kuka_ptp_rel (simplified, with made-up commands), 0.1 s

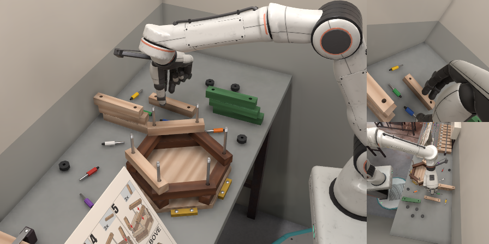R joints 8 22 87 -63 85 73, 642 -206 130, 0 1 -100, -5 -100 -1, 45, tips 22 33 176, 33 99 178, 8 100 178, -14 57 92, -31 56 82. Torso joints 404. Base. Camera 424 879 969, 11 -75 -65, -99 -15 0

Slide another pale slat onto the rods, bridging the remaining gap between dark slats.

PTP_REL {A1 1.80, A2 3.37, A3 -3.33, A4 -0.28, A5 1.43, A6 0.74}
SET_little({little_x -0.2, little_y 0.0, little_z 1.0})
